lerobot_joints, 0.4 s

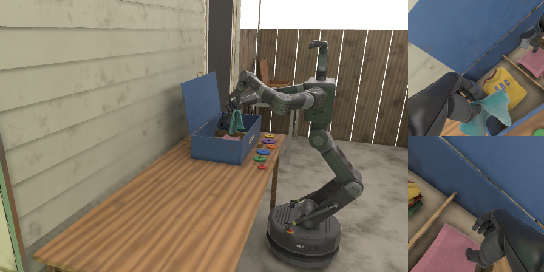R joints 78 1 -89 52 52 -64 59, 622 29 873, -10 0 -99, 99 0 -10, 40, tips 15 19 124, 21 74 125, 4 75 125, -13 75 122, -28 76 109. L joints 95 64 -73 105 79 -86 37, 478 310 1107, -14 1 -99, -99 7 14, 4, tips 11 -39 123, 21 -57 125, 3 -59 125, -12 -53 122, -28 -54 109. Torso joints 317. Base. Camera -21 2176 1572, 33 -89 -31, -94 -35 1
{"right_j1.pos": 77.7, "right_j2.pos": 1.2, "right_j3.pos": -88.9, "right_j4.pos": 52.2, "right_j5.pos": 51.9, "right_j6.pos": -64.4, "right_j7.pos": 59.4, "right_grip.pos": 42, "right_thumb_x.pos": 14.8, "right_thumb_y.pos": 19.2, "right_thumb_z.pos": 124.1, "right_index_x.pos": 21.1, "right_index_y.pos": 74.4, "right_index_z.pos": 125.1, "right_middle_x.pos": 3.6, "right_middle_y.pos": 74.5, "right_middle_z.pos": 125.3, "right_ring_x.pos": -12.8, "right_ring_y.pos": 75.3, "right_ring_z.pos": 121.9, "right_little_x.pos": -27.8, "right_little_y.pos": 76.3, "right_little_z.pos": 109.4, "left_j1.pos": 95.1, "left_j2.pos": 63.6, "left_j3.pos": -73.3, "left_j4.pos": 105.0, "left_j5.pos": 79.0, "left_j6.pos": -85.8, "left_j7.pos": 36.6, "left_grip.pos": 4, "left_thumb_x.pos": 10.9, "left_thumb_y.pos": -38.9, "left_thumb_z.pos": 123.2, "left_index_x.pos": 21.4, "left_index_y.pos": -57.5, "left_index_z.pos": 125.2, "left_middle_x.pos": 3.4, "left_middle_y.pos": -59.0, "left_middle_z.pos": 125.3, "left_ring_x.pos": -12.2, "left_ring_y.pos": -53.3, "left_ring_z.pos": 121.8, "left_little_x.pos": -27.9, "left_little_y.pos": -53.8, "left_little_z.pos": 109.1, "t1.pos": 317.4, "forward.pos": 0.0, "left.pos": 0.0, "turn_left.pos": 0.0}

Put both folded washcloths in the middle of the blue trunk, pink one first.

{"right_j1.pos": 79.0, "right_j2.pos": 3.0, "right_j3.pos": -88.1, "right_j4.pos": 55.8, "right_j5.pos": 52.1, "right_j6.pos": -66.5, "right_j7.pos": 60.0, "right_grip.pos": 44, "right_thumb_x.pos": 14.8, "right_thumb_y.pos": 18.2, "right_thumb_z.pos": 124.1, "right_index_x.pos": 21.1, "right_index_y.pos": 74.9, "right_index_z.pos": 125.1, "right_middle_x.pos": 3.6, "right_middle_y.pos": 75.1, "right_middle_z.pos": 125.3, "right_ring_x.pos": -12.8, "right_ring_y.pos": 75.8, "right_ring_z.pos": 121.9, "right_little_x.pos": -27.8, "right_little_y.pos": 77.8, "right_little_z.pos": 109.4, "left_j1.pos": 95.1, "left_j2.pos": 63.4, "left_j3.pos": -73.3, "left_j4.pos": 105.2, "left_j5.pos": 78.9, "left_j6.pos": -85.9, "left_j7.pos": 37.0, "left_grip.pos": 0, "left_thumb_x.pos": 16.0, "left_thumb_y.pos": -50.5, "left_thumb_z.pos": 118.9, "left_index_x.pos": 20.8, "left_index_y.pos": -50.2, "left_index_z.pos": 122.1, "left_middle_x.pos": 4.1, "left_middle_y.pos": -53.9, "left_middle_z.pos": 122.9, "left_ring_x.pos": -12.9, "left_ring_y.pos": -53.4, "left_ring_z.pos": 121.1, "left_little_x.pos": -27.9, "left_little_y.pos": -53.7, "left_little_z.pos": 109.1, "t1.pos": 317.5, "forward.pos": 0.1, "left.pos": 0.0, "turn_left.pos": 0.0}
